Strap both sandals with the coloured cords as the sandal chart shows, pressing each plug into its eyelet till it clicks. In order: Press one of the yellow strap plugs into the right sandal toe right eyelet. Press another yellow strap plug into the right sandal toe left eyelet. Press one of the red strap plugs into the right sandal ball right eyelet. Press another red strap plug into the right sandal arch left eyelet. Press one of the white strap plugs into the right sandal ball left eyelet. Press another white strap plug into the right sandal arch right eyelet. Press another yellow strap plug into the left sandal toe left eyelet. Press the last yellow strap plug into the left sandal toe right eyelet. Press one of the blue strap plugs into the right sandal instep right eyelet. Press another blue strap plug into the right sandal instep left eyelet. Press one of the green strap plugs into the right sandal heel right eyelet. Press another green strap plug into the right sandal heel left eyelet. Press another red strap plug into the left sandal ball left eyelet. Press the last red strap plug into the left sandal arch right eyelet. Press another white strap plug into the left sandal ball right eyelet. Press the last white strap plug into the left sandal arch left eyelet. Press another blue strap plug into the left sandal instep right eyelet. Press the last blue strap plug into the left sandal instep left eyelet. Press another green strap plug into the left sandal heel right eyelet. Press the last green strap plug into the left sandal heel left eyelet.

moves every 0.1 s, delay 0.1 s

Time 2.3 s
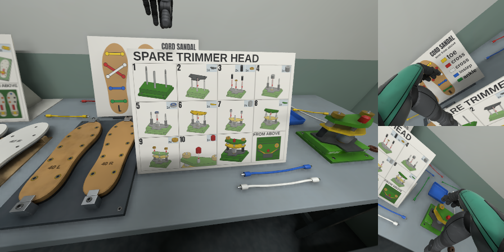C538 R603508293500600500490500600096t515488623i521606624m504606625r487607622l472604602e630529228 L491498340500600499510499401096t515512623i521394624m504394625r487393622l472396602e435491269 E493520

hold
E491502
E468506
E436512
E402518
E375523
E359526
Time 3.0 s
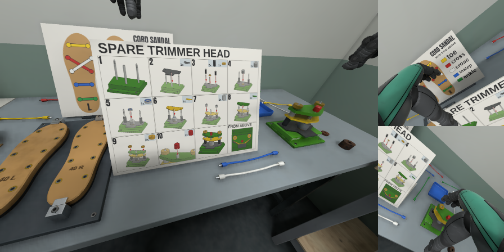C540 R583508317500600500465500594096t515488623i521606624m504606625r487607622l472604602e625528262 L462497334500600499535499406096t515512623i521394624m504394625r487393622l472396602e426490251 E478523

E357527
E370525
E395520
E431513
hold
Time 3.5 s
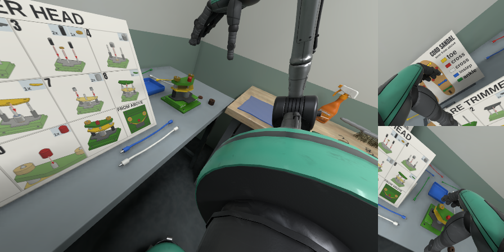C538 R514508349500600500417500556096t515488623i521606624m504606625r487607622l472604602e581529329 L406497291501600500584499445096t515512623i521394624m504394625r487393622l472396602e426490203 E441530

hold
hold
hold
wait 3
E507500
E524500
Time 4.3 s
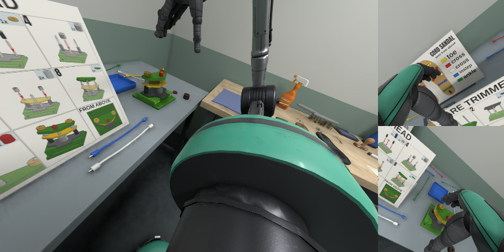C538 R498508350500600500410500544096t515488623i521606624m504606625r487607622l472604602e567529338 L399498279501600500590499456096t515512623i521394624m504394625r487393622l472396602e429490194 E434531

E549500
E578500
E605500
E630500
E650500
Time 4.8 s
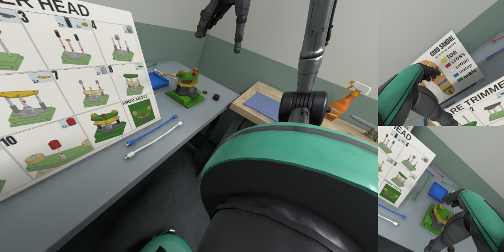C542 R531507346500600500426500567096t515488623i521606624m504606625r487607622l472604602e595527316 L416496305501600499575499434096t515512623i521394624m504394625r487393622l472396602e423489214 E450531

E666500
E676500
E681500
E679500
E672500
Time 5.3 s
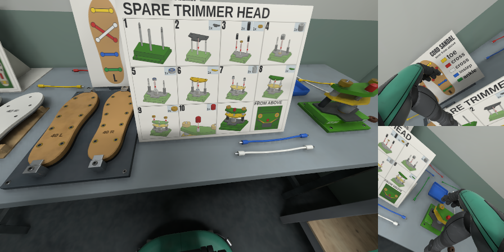C550 R609505286500600500499500600096t515488623i521606624m504606625r487607622l472604602e630525219 L501494343500600499501499400096t515512623i521394624m504394625r487393622l472396602e439487277 E498531

E658500
E640500
E617500
E590500
E561500
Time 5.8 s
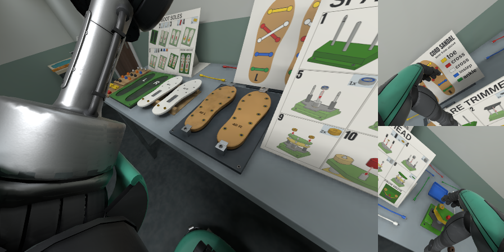C542 R616507186500600500574500567096t515488623i521606624m504606625r487607622l472604602e581528126 L587497304499600499426499432096t515512623i521394624m504394625r487393622l472396602e497489307 E548531

hold
hold
hold
hold
hold
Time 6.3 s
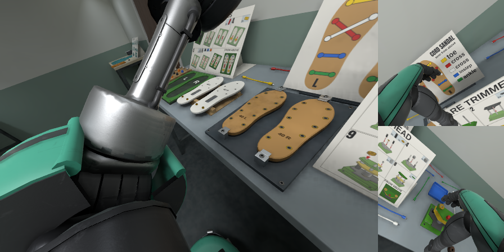C540 R608508168500600500584500554096t515488623i521606624m504606625r487607622l472604602e563529114 L598498290499600499416499445096t515512623i521394624m504394625r487393622l472396602e509490307 E557531

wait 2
L490494505502500497500
L478487511505500493500
L466480518507500489500
L460478521509500487500
R499499500 L458476523510500486500
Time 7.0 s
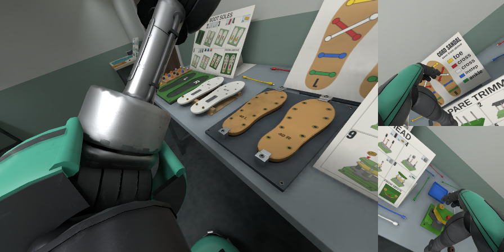C540 R608508168500600500584500554096t515488623i521606624m504606625r487607622l472604602e563529114 L591493294508600505417510446096t515512623i521394624m504394625r487393622l472396602e501490314 E557531

L458476522510500486500e454502525
L458476522509500486500e454504522
L458476522509500486500e455508519
L458477523509500487500
L459478523509500487500
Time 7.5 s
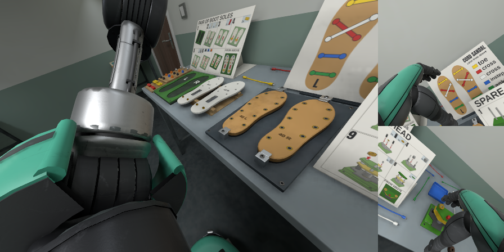C540 R608508168500600500584500554096t515488623i521606624m504606625r487607622l472604602e563529114 L571480306534591522424541450096t515512623i521394624m504394625r487393622l472396602e478492328 E557531

L459477522510500486500
L459477522510500486500
L461479521509500487500
L465481519508500489500
L472485515506499491500
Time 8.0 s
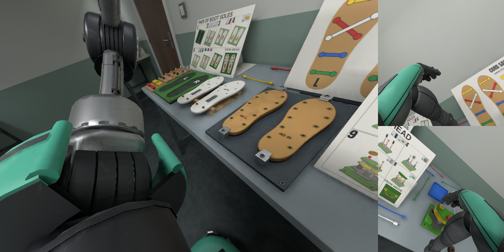C540 R608508168500600500584500554096t515488623i521606624m504606625r487607622l472604602e563529114 L550468319556575536437566459096t515512623i521394624m504394625r487393622l472396602e458502335 E557531

L479489511504499493500
L489494506502500496500
L497498503501500499500
hold
hold
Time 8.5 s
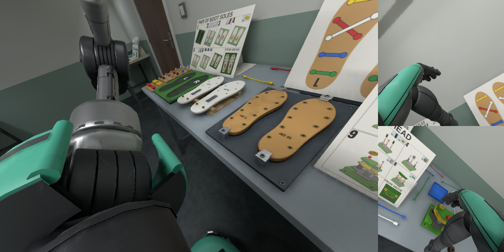C540 R608508168500600500584500554096t515488623i521606624m504606625r487607622l472604602e563529114 L542463324563566541445575464096t515512623i521394624m504394625r487393622l472396602e450507336 E557531

hold
L499499500
R500500500
R502500499501501500500
R504501499501502500500
R505502498502503501500
R506502498502503501500
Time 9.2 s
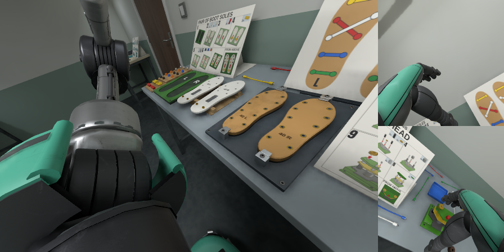C540 R609508168500600501585499553096t515488623i521606624m504606625r487607622l472604602e563529114 L542463324563566541445575464096t515512623i521394624m504394625r487393622l472396602e450507336 E557531

R507502498503503501500e500503498
R508503498503504501500e500504499
R509504497504504501500e499505498
R510505497504505501500e499506498
R512505497504505501500e500505499
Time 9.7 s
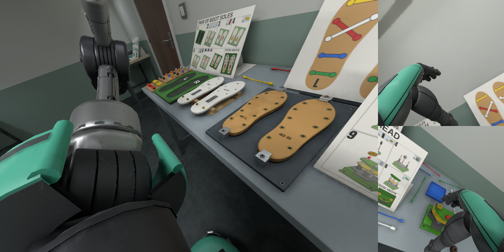C540 R613511166498600507588498547096t515488623i521606624m504606625r487607622l472604602e562531114 L542463324563566541445575464096t515512623i521394624m504394625r487393622l472396602e450507336 E557531

R513506498504505501500e501505499
R513508498505505502500e501507499
R514508498506506502500e501508500
R516509498506506502500e502509501 Le502501501
R517510499505506502500e501509502
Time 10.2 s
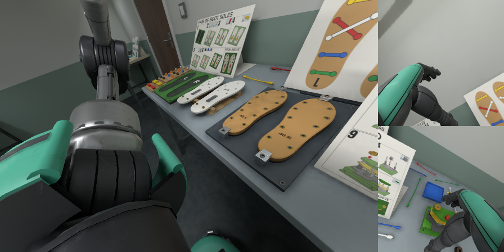C540 R619513166496599515592497539096t515488623i521606624m504606625r487607622l472604602e562533114 L542463324563566541445575463096t515512623i521394624m504394625r487393622l472396602e450507336 E557531

R517510500506506501500e502509502 Le501500501
R518514501506506502500e503511504
R518512503506505502500e504510504 L500499499
R519515505506505503500e504511504
R519514507506505502500e506510505
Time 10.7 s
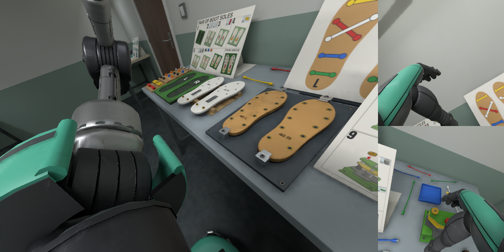C540 R629520167495596526596497529096t515488623i521606624m504606625r487607622l472604602e564539115 L542463324563566541445575464096t515512623i521394624m504394625r487393622l472396602e451508336 E557531

R519514509505504502500e507510506
R519514511505504502500e508509507
R519512514505504501500e509508508
R518513516505503502500e509508508
R518513518504502502500e510507509
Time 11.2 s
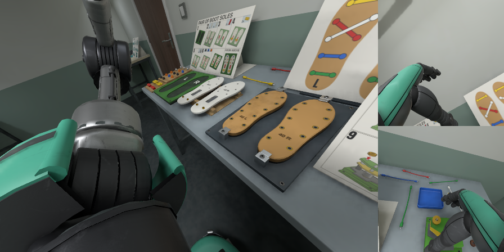C540 R639527172493593536598499522096t515488623i521606624m504606625r487607622l472604602e568543118 L542463324563566541445575464096t515512623i521394624m504394625r487393622l472396602e451508336 E557531

R518512520504502501500e511506510
R517510521503502500500e512504511
R515509522502502500500e511505511
R515507523502502499500e512502512
R514506524e512501512
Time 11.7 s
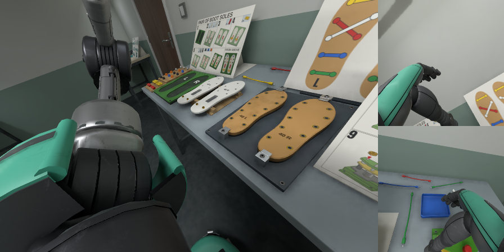C540 R648533184492591542598500519096t515488623i521606624m504606625r487607622l472604602e575545124 L542463324563566541445575464096t515512623i521394624m504394625r487393622l472396602e451508336 E557531

R513504524501501499500e511499511
R512503524e511498511
R511502523500501498500e510495510
R510501522e508495509
R509499520499501497500e507494508
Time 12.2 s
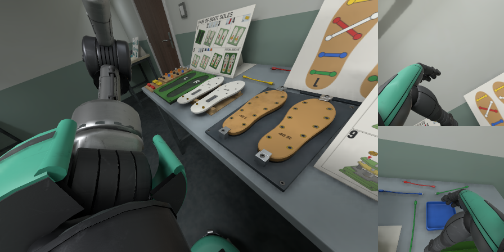C540 R654535195494590542598498518096t515488623i521606624m504606625r487607622l472604602e580544129 L542463324562566541445575463096t515512623i521394624m504394625r487393622l472396602e451508336 E557531

R508499518499501497500e507492507
R508499517499501497500e506492506
R508498515499501497500e505493506
R506497513499501497500e505493506
R505497511499501497500e504493505
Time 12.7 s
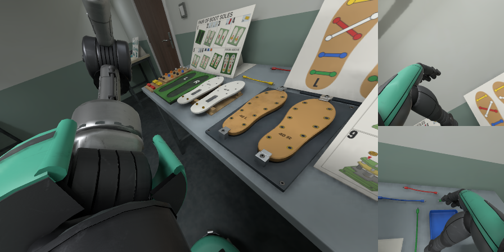C540 R659534205499592540598494516096t515488623i521606624m504606625r487607622l472604602e584540133 L542463324563566541445575464096t515512623i521394624m504394625r487393622l472396602e450508336 E557531

R505497510499501497500e503492503
R505497509499501497500e503491503
R504498506499501498500e503496504
R503497505499501498500e502496503
R502497504499501498500e501494501
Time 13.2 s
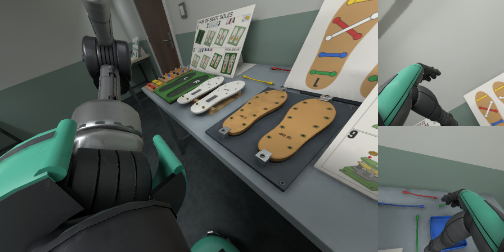C540 R662533209503592538598490515096t515488623i521606624m504606625r487607622l472604602e585537135 L542463324562566541445575463096t515512623i521394624m504394625r487393622l472396602e451508336 E557531

R501498503
R501499502
hold
hold
hold
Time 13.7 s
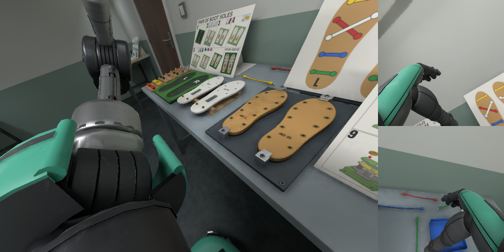C540 R663532211505593537598489514096t515488623i521606624m504606625r487607622l472604602e586535136 L542463324563566541445575463096t515512623i521394624m504394625r487393622l472396602e451508336 E557531

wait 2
Ri499500500m500495500r500499500
Ri497500500m500471496r500482501l500495503
Ri495500500m501446477r501452490l503467506
Ri495500500m502447460r502437461l507440489
Rm502468455r502455449l507442460
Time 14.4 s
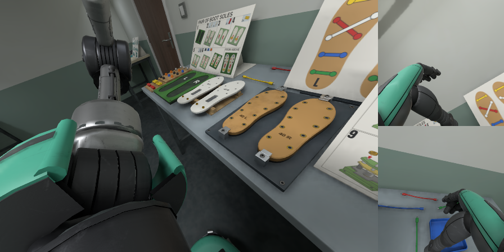C540 R663532211505593537598489514082t515488623i517605624m505564613r488572618l474584609e586535136 L542463324563566541445575463096t515512623i521394624m504394625r487393622l472396602e451508336 E557531

Rr501481459l502469454
Rm501498487l501494469
Rm500499496r501500496l501501491
Rr501500498l501500498
Rr501500498l501500498
Rr500500498
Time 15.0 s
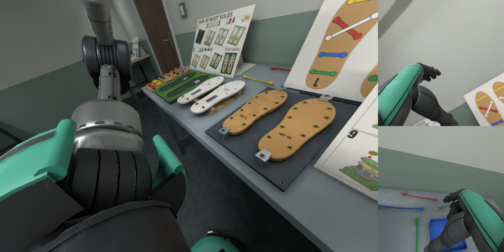C540 R663532211505593537598489514072t515488623i515605624m506543574r490540569l479539562e586535136 L542463324563566541445575463096t515512623i521394624m504394625r487393622l472396602e451508336 E557531

Rr500500498
R500495501499499499500t500504501i500490502r500500498l500500499
R501483503498498498500t500510501i500484501
R502469505497496497500t500511501i500484497
R503456507495493496500t500512500i500488491
R503449509494492495500t500510495i501489483
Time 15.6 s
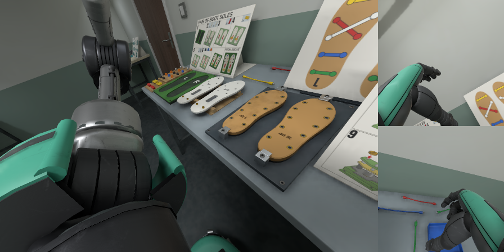C540 R664524212507594534597486519053t515498624i515588623m506543574r491540566l479539560e588534140 L542463324563566542445575464096t515512623i521394624m504394625r487393622l472396602e451508336 E557531

R503446509494492494500t500512488i501490486
R503448509494492494500t500512483i501490491e507471531
R503452508495493494500t501510487i501490498e504467528
R502457507496494495500t501511493i500495500
R501467505496495496500t501511497i500495500
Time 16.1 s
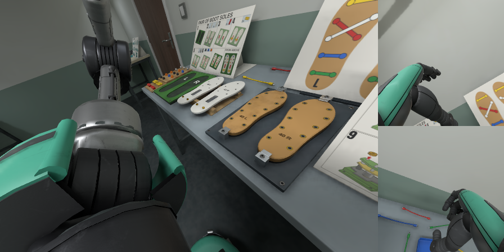C540 R666498216511596526592480534026t516516608i517571608m506543574r491540566l479539560e594520157 L542463324563566541445575464096t515512623i521394624m504394625r487393622l472396602e451508336 E557531

R501477504497496497500t500503499i501496499r500501499l500500499
R501489502t499497500i500499500r500501500l500501500
Rt500499500i500499500
Rt501502500
Rt501505499
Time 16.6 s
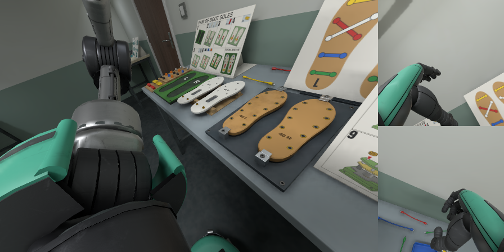C540 R666490218513596523590479539020t516521607i517568607m506543574r491541566l479540560e594512164 L542463324563566541445575463096t515512623i521394624m504394625r487393622l472396602e451508336 E557531

R500499500i500496499r500500499l500499500 B500501500
Rt500509497i501491496m500500497r499500497l500500498 B499505500
Rt500501500i500501500m500500501r499500500l500499500 B498511500
Rm500500501 B497519500
Rl500500501 B496526500
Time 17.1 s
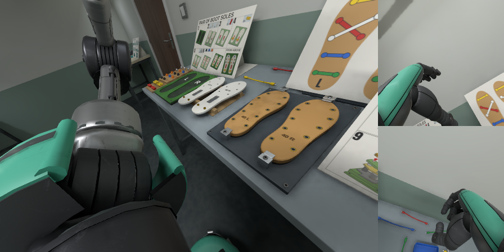C540 R666490217513596523590479539011t517528605i518564606m506543573r490540565l479539559e594512164 L542463324562566542445575464096t515512623i521394624m504394625r487393622l472396602e451508336 E557531

B495532499
B494538499
B493544499
B493549500
B492553500
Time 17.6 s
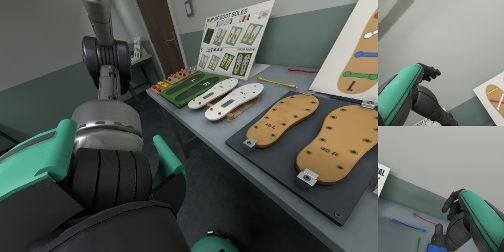C540 R666490217513596523590479539015t517526606i517568607m506543574r490541566l478539560e595513163 L542463324562566542445575464096t515512623i521394624m504394625r487393622l472396602e452508335 E557531

B491557499
B490560499
B491563499
B490564499
B490565499
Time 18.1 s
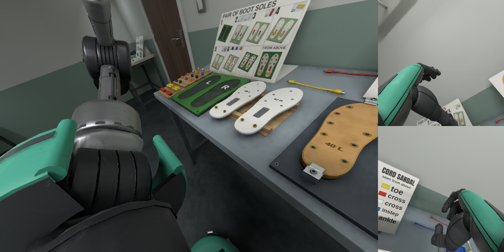C540 R666490217513596523590478539015t517526606i517568607m506543574r490541566l478539560e596513162 L542463324563566542445575464096t515512623i521394624m504394625r487393622l472396602e453508334 E557531

B490565500
B490564500
B490562499
B491560499
B492557499
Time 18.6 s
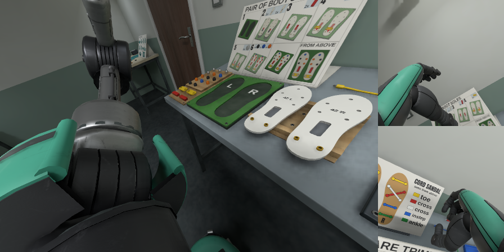C540 R666490218513596523590478539015t517526606i517568607m506543574r490541566l478539560e596512162 L542463324563566541445575463096t515512623i521394624m504394625r487393622l472396602e453508334 E557531

B492553500
B492548500
B493543499
B494537499
B495532500
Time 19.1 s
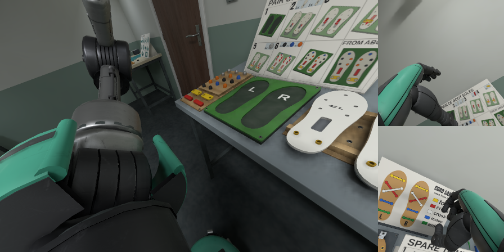C540 R666489218513596523590478539015t517526606i517568607m506543574r490541566l478539560e596512162 L542463324563566541445575463096t515512623i521394624m504394625r487393622l472396602e452508335 E557531

B496525500
B497518500
B499510500
hold
hold
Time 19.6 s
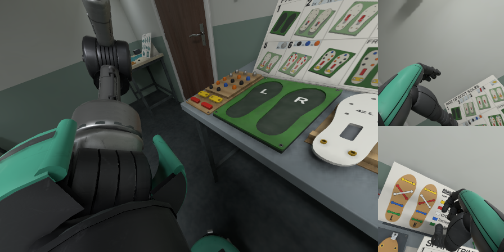C540 R666489218513596523590478539015t517526606i517568607m506543574r490541566l478539560e594512164 L542463324563566541445575463096t515512623i521394624m504394625r487393622l472396602e451508336 E557531

hold
hold
hold
hold
hold
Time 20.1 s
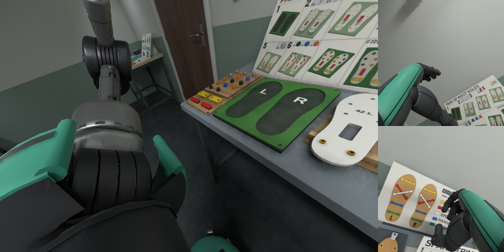C540 R666490218513596523590478539015t517526606i517568607m506543574r490541566l478539560e594512164 L542463324563566541445575463096t515512623i521394624m504394625r487393622l472396602e451508336 E557531

hold
E489496
E466487
E433474
E399460
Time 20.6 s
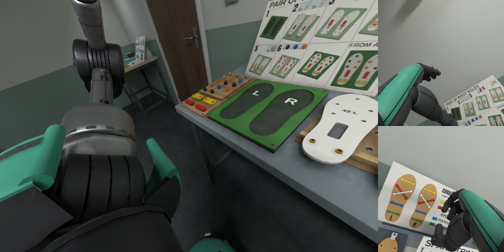C539 R666490235511596524585479548015t517526606i517568607m506543574r490541566l478539560e600513174 L531463327558566548449575458096t515512623i521394624m504394625r487393622l472396602e439508330 E551529

E372449
E354442
E350441
E358444
E378452
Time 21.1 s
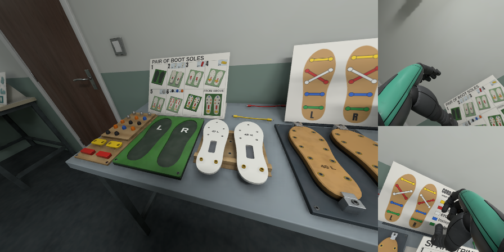C531 R622493337492596525534479592015t517526606i517568607m506543574r490541566l478539560e611516248 L459466320513566574488575435096t515512623i521394624m504394625r487393622l472396602e387511262 E510513

E409464
hold
hold
hold
hold
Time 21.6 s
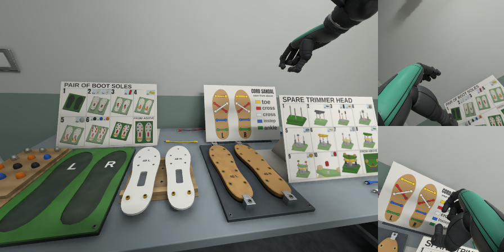C524 R584496367485596522505479598015t517526606i517568607m506543574r490541566l478539560e600518278 L433469303491566574508575434096t515512623i521394624m504394625r487393622l472396602e382514226 E492506

hold
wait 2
R490506502
R478514504499500501500
R466523507498500501500
R460527508497500501500
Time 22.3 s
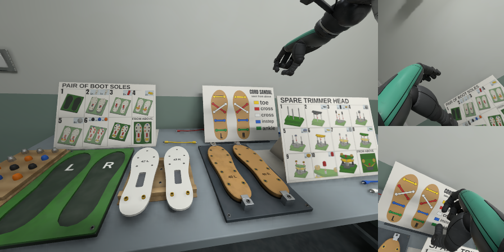C524 R578500368484596521505479598015t517526606i517568607m506543574r490541566l478539560e599522280 L433469302490566574508575434096t515512623i521394624m504394625r487393622l472396602e382514226 E492506

R456529509497500501500
R456528508497500501500
R456529508497500501500
R456529508497500502500e487508510
R457529509497500502500
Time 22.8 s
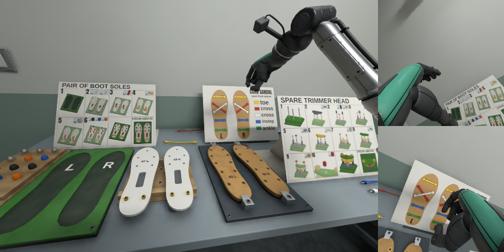C524 R557513372483597517505484599015t517526606i517568607m506543574r490541566l478539560e594527285 L433469302490566574508575434096t515512623i521394624m504394625r487393622l472396602e382514226 E492506

R457529509497500501500
R456528509498500501500
R456529508498501502500
R457529508498501502500
R457529508497500501500
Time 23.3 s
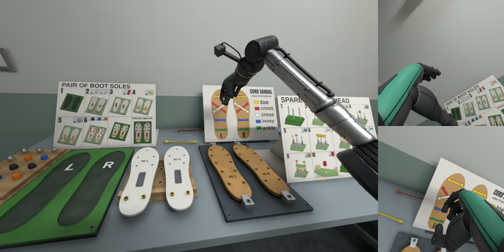C524 R535528377481597512506489599015t517526606i517568607m506543574r490541566l478539560e585532290 L433469302490566574508575434096t515512623i521394624m504394625r487393622l472396602e382514226 E492506

R457528509497500501500
R456529509498500501500
R456529509498500501500e471504506
R457529508498500502500
R457528508498501502500
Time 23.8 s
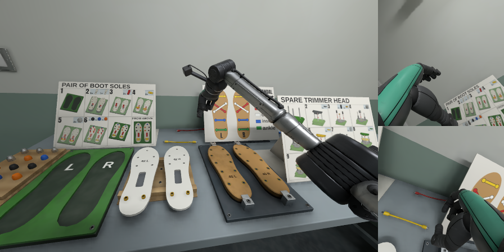C524 R512544382479597507507494600015t517526606i517568607m506543574r490541566l478539560e570535294 L433469302490566574508575434096t515512623i521394624m504394625r487393622l472396602e382514226 E492506

R457529508498501501500
R458530508498500501500
R462532508498500501500
R472536506
R482538503500501501500
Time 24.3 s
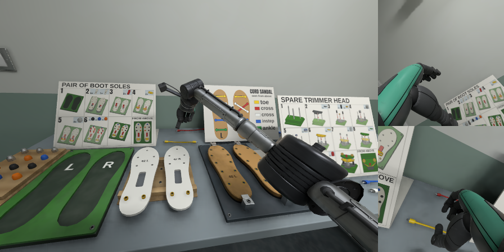C524 R490559386477597502507500600015t517526606i517568607m506543574r490541566l478539560e551537295 L433469302490566574508575434096t515512623i521394624m504394625r487393622l472396602e382513226 E492506

R493534502
R498525501
R500514500500500500500
hold
hold
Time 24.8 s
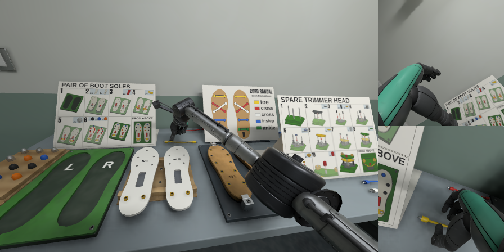C524 R485575387476597502508500600015t517526606i517568607m506543574r490541566l478539560e547544295 L433469302490566574508575434096t515512623i521394624m504394625r487393622l472396602e382514226 E492506

hold
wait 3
R500498500
hold
hold
hold
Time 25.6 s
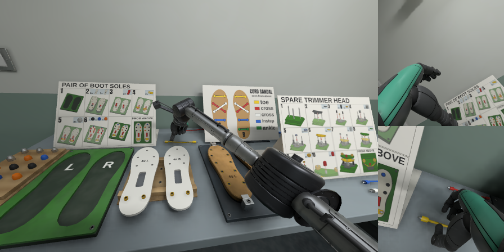C524 R486574387476597502508500600015t517526606i517568607m506543574r490541566l478539560e547544295 L433469302490566574508575434096t515512623i521394624m504394625r487393622l472396602e382514226 E492506

R496506499500496500500t500505500i500496500
R492512499500491500500
R490515499500489500500i500495500
R490513499500490500500t500500501i500500501
R494509499t500501499i500497499m500500499r500500499l501500499
Rt500499500i500499500m500501500r501500500l501500500
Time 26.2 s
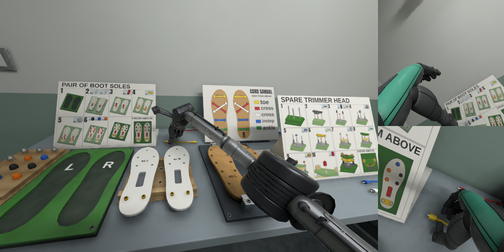C524 R482580387476597498494500600009t517530606i518564608m506543574r490541566l478539560e545546294 L433469302490566574508575434096t515512623i521394624m504394625r487393622l472396602e382514226 E492506

Rt500500499i500497499
R500499500t501504499i501494498m500500498r500500498l500500498
Rt500501500i500499500m500500501r499500500l500499500
Rt500500501i500502501m500500501l500500501
R500500500r500500501l500500501
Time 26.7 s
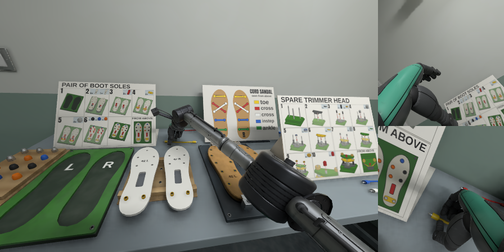C524 R481581386476597498493500600005t518532605i518560607m506543573r490540565l479539559e544546294 L433469302490566574508575434096t515512623i521394624m504394625r487393622l472396602e382514226 E492506

R500501499
R500503499
R501503500
R500503500
R500502500
